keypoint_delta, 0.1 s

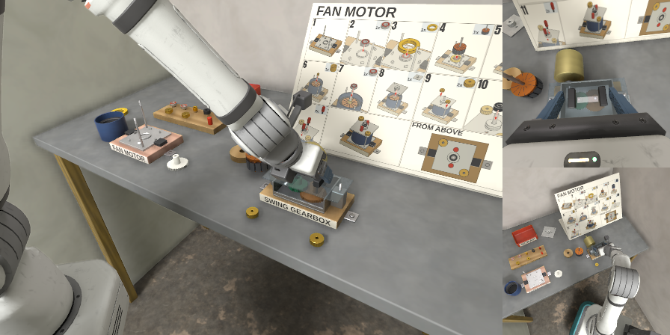R 80 380 536, 38 75 55, 82 -1 -57, 85. Base. Camera 461, -4 56 83, 100 8 0

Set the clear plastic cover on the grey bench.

R500500500520499487481499513 B500500500
